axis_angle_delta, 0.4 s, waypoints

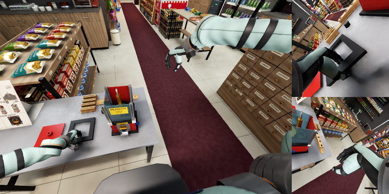R 508 -232 384, 0 0 -100, 87 49 0, 22, tips 13 22 104, 18 57 105, 4 57 105. L 413 320 15, 0 0 -100, -100 0 0, 36, tips 13 -15 104, 18 -64 105, 3 -64 105. Base. Head -12 45. Camera 106 -16 672, 64 -15 -75, -21 -98 1

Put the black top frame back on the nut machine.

right position: 0.0 0.0 0.0; gripper: 2.3; thumb: 0.0 0.0 0.0; middle: 0.0 0.1 0.0
left position: 0.0 0.0 -0.2; rotation: 1.00 0.02 -0.07 0.4; gripper: 2.7; thumb: 0.0 -0.5 0.0; index: 0.0 0.4 0.0; middle: 0.0 0.5 0.0
base: 0.0 0.0 0.0
head: 0.1 0.0
